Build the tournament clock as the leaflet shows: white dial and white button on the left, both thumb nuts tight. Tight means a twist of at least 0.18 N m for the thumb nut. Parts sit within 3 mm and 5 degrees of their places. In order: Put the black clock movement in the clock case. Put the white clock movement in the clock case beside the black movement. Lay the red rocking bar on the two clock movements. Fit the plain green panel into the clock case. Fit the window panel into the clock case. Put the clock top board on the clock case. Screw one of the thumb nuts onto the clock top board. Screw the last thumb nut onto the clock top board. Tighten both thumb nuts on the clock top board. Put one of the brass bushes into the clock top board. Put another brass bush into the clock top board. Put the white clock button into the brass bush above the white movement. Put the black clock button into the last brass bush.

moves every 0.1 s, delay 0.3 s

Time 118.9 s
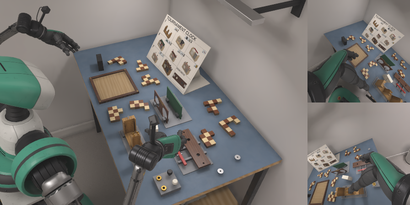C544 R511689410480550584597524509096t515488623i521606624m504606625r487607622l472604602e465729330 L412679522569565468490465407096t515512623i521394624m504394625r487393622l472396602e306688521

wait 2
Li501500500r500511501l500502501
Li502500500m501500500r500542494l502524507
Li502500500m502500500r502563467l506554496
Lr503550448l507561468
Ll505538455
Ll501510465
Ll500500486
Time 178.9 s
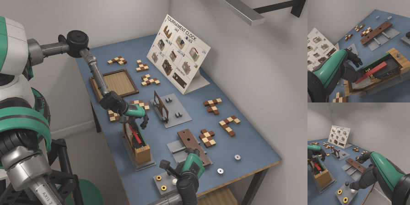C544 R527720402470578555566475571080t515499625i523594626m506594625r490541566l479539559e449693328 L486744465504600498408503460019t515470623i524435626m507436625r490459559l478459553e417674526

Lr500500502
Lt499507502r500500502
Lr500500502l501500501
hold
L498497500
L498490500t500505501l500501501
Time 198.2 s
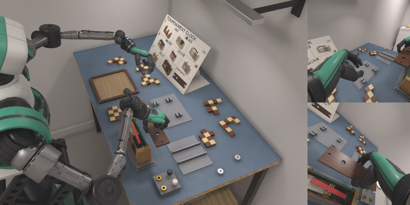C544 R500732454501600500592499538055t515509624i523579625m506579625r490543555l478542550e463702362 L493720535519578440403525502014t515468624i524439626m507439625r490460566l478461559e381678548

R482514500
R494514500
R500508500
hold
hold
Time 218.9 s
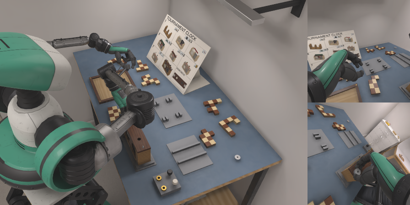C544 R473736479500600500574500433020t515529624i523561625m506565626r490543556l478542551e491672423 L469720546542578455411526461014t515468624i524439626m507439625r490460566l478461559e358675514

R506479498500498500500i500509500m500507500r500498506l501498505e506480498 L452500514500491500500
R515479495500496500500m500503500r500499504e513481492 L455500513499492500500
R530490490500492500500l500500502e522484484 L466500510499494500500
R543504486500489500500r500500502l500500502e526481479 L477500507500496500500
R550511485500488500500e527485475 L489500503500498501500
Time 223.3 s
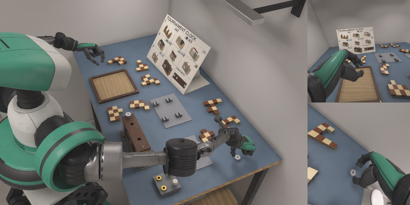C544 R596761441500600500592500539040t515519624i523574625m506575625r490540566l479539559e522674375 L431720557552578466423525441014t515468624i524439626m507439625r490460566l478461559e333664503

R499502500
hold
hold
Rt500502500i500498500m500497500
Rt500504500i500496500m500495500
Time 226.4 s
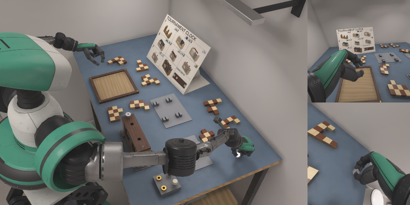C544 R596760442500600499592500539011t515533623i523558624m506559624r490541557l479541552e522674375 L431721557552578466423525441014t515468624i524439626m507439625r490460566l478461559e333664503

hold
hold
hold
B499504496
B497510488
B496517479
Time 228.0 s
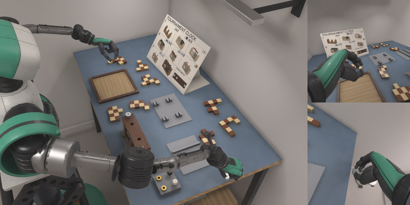C544 R576757409500600499599500512011t516533623i524559625m506558625r490543556l478542551e490671364 L449720565541578453410525464014t515468624i524439626m507439625r490460566l478461559e339664538

B490548438
B490545443
B490540448
B492535454
B493530461
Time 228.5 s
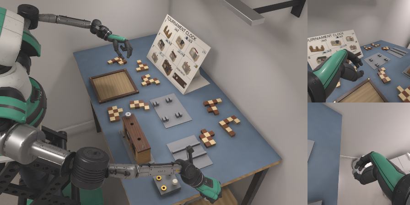C544 R552756387500600499599500488011t516533623i524559625m506558625r490543556l478542551e458671364 L466720569528578444404525486014t515468624i524439626m507439625r490460566l478461559e353664568

B494525469
B495518477
B497510486
hold
R500501498501500500500
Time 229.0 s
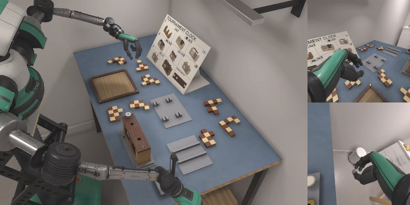C544 R535756376500600499597500474011t516533623i524559625m506558625r490543556l478542551e437671367 L477721569520578441403525501014t515468624i524439626m507439625r490460566l478461559e366664586

hold
hold
hold
hold
hold
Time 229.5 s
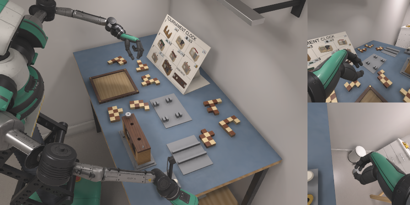C544 R533757374500600500596500472010t516533623i524559625m506558625r490543556l478542551e434671368 L478720568519578441403525502014t515468624i524439626m507439625r490460566l478461559e368664588

hold
R494495508500494500500
R487489518500487500500
R480484527500480500500m500495498
R476481533500475500500t501510497i499496498
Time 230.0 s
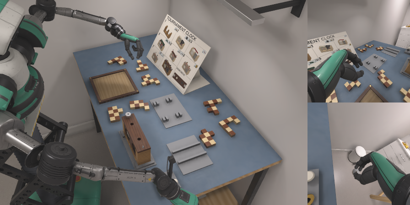C544 R533756375499600500596500473010t516533623i524559625m506558625r490543556l478542551e434671368 L478721568519578441403525502014t515468624i524439626m507439625r490460566l478461559e368664588

R474479536500472500500t501512496i499495498m500494497
R473479537501472501500t501513496e486487483
R474479538501472501500e488489487
R474479538501472500500e489491489
R473478537501472500500
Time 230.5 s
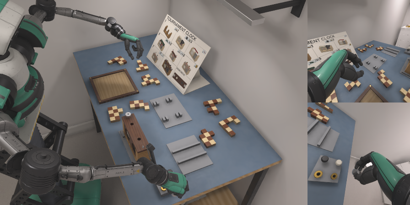C544 R521747391500600499599500515010t516533623i524558624m506558625r490543556l478542551e427664357 L478720568519578440403525502014t515468624i524439626m507439625r490460566l478461559e368664588

R473479537500471501500
R473479537500471501500
R473481537501472501500
R474484537501472501500
R474487537500472501500
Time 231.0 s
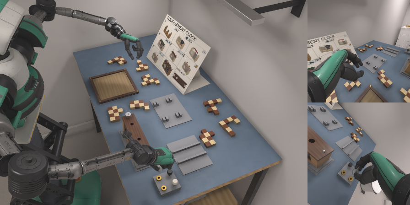C544 R507736411500600499579500562010t516533624i524558624m506558625r490543556l478542551e422660352 L478720568519578440403525502014t515468624i524439626m507439625r490460566l478461559e368664588

R475490536500474501500e508501508
R478494531501477500500e508501508
R486505520501485500500
R494514508
R499511501500498501500t500510497i499497499m500495498
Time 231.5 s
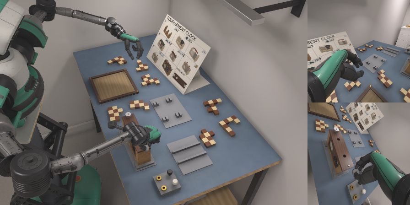C544 R493729430500600499540501592010t516533624i524558624m506558625r490543556l478542551e423661353 L478720568519578441403525502014t515468624i524439626m507439625r490460566l478461559e368664588

R500504499t500508497i499498499m500496498
hold
hold
Rt500508498
R500500500
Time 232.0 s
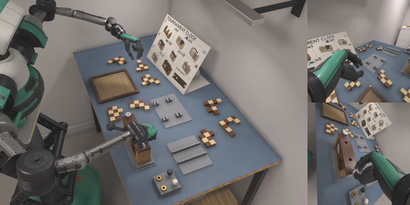C544 R491733433500600500530500595010t516533623i523558624m506558625r490543556l478542551e425663355 L478720568519578441403525502014t515468624i524439626m507439625r490460566l478461559e368664588

hold
hold
R500499501499500500500
R500498502497500501500
R500498503496500501500
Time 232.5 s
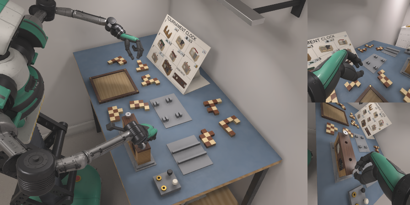C544 R491733433500600500530500595011t516533624i523558624m506558624r490543556l478542551e425663355 L478720568519578441403525502014t515468624i524439626m507439625r490460566l478461559e368664588

R501499504496500501500
R501500503496500501500
R500500503495500501500
R500500503495500501500
R500500503495500501500
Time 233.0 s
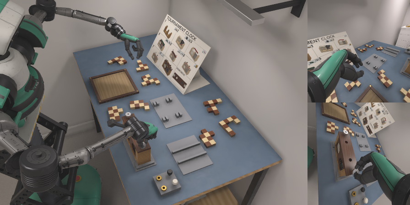C544 R491732434498600494530506595011t516533624i523558624m506558624r490543556l478542551e427662357 L478721568519578441403525502014t515468624i524439626m507439625r490460566l478461559e368664588

R500500504496500501500
R501500503496500501500
R501500503495500501500
R500500503495500501500
R500500503496500501500
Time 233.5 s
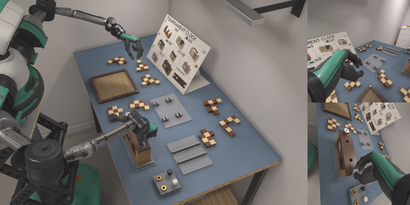C544 R491733435496599486530515594011t516533624i523558624m506558624r490543556l478542551e430660361 L478721568519578441403525502014t515468624i524439626m507439625r490460566l478461559e368664588

R500500503496500501500
R500500503496500501500
R500500503496500501500e506494510
R500500502
R500500501499500500500
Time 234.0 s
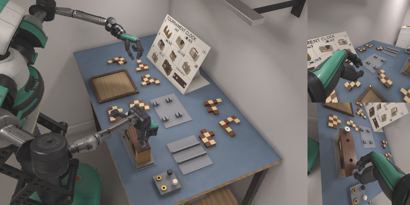C544 R491733437494597477530523593011t516533624i523558624m506558624r490543556l478542551e433658365 L478721568519578441403525502014t515468624i524439626m507439625r490460566l478461559e368664588

hold
hold
hold
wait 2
R500502499
R500505498
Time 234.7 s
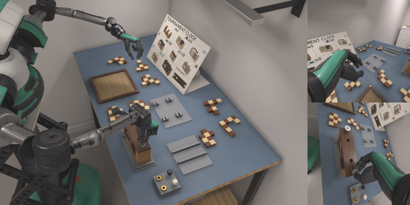C544 R491733437494596474530526592011t516533624i523558624m506558624r490543556l478542551e434657368 L478721568519578441403525502014t515468624i524439626m507439625r490460566l478461559e368664588

R500505498
R500504499
R499504500
R499504501
hold
R500501500
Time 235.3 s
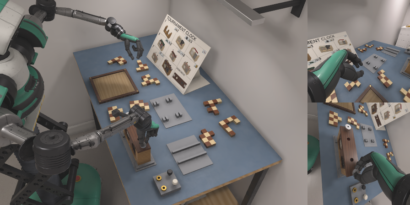C544 R491735437494596474530526592010t516533624i523558624m506558624r490543556l478542551e434657368 L478721568519578441403525502014t515468624i524439626m507439625r490460566l478461559e368664588

hold
Rt501508497
hold
Rt501509497i500496499m499495498
Rt501511497i499496499
Rt501513496i499495499m500494498
R500500499502501499500
R499500495514505496500
R498499492525511493500i499495498
R498500493519520493500m499494497
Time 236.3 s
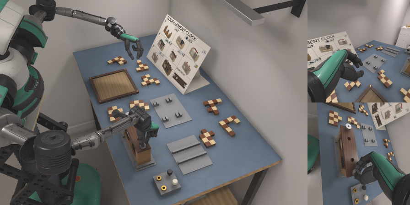C544 R491736437494596474530526592010t515533623i523558624m506558624r490543556l478542551e434658368 L478720568519578441403525502014t515468624i524439626m507439625r490460566l478461559e368664588

R499502496508528497500e488489486
R500503499502532500500e496486496
R500503500500532501500
R499503500500532500500
R499503500500537500500
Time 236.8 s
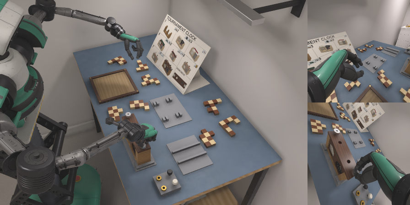C544 R491735436500600500555500583008t515535623i523557624m506559625r490543556l478542551e426659356 L478720568519578441403525502014t515468624i524439626m507439625r490460566l478461559e368664588

R499503500500543500500
R500503500500546500500
R500503500500547500500e518506523
R499503500499547500500
R499503500499548500500
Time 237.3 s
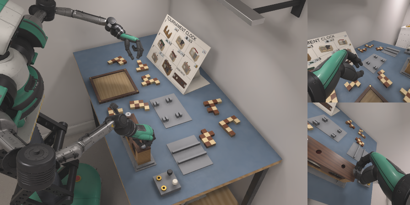C544 R491735435500600500595500531008t514535623i523557624m506559625r490543556l478542551e427659357 L478720568519578441403525502014t515468624i524439626m507439625r490460566l478461559e368664588

R499503500500548501500e521508538
R499503500500548501500
R499503500499547501500
R499503500499546500500e512513536
R499503500499540500500
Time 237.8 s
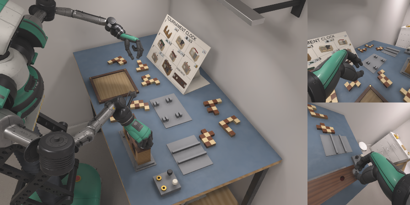C544 R491735435500600501585500448008t514535623i523557624m506559625r490543556l478542551e436662372 L478720568519578441403525502014t515468624i524439626m507439625r490460566l478461559e368664588

R499504500500531501500
R499504500500518501500
hold
hold
R499502500500499500500i500497499 L500500488502497502500t500502500i500498500m500498500
